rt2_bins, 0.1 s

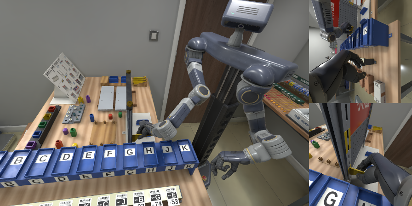R 541 27 953, 44 -16 -88, -32 -95 1, 1, tips 13 37 124, 23 53 126, 5 54 124, -10 40 60, -21 33 62. L 317 388 1011, 46 27 -85, -46 89 3, 18, tips 15 -30 124, 24 -63 126, 6 -63 125, -9 -40 65, -21 -39 60. Base. Camera 762 523 1610, -40 -68 -61, -89 44 10

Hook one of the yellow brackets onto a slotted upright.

0 128 128 128 128 128 128 237 128 126 128 128 129 128 128 129 128 128 128 128 128 128 128 128 128 128 128 128 128 208 128 128 128 128 128 128 128 128 128 128 128 128 128 128 128 128 128 128
